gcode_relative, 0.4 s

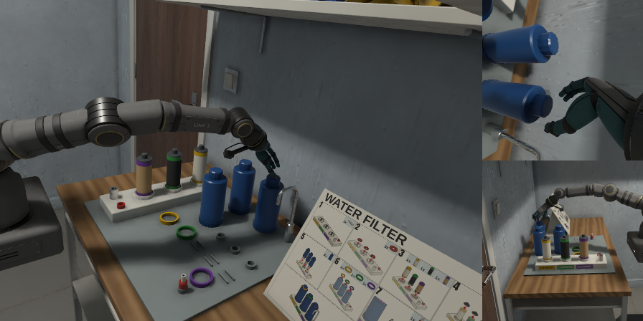R 734 -200 217, 40 -46 -79, 76 65 1, 55, tips 12 5 104, 20 73 105, 5 73 105. Base. Camera 66 -805 608, 61 69 -39, 78 -62 12

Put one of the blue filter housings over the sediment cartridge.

G91 G1 X0.9 Y0.3 Z-17.1 A-0.7 B0.2 C0.0 S54.9
